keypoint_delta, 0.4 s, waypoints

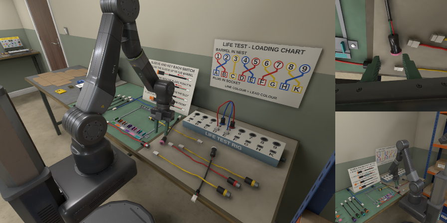R -45 539 714, -12 97 -23, 90 0 -44, 44. Base. Camera 605, -1 51 86, 100 2 0

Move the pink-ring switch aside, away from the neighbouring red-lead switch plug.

R512520507508500491498501506 B500500500
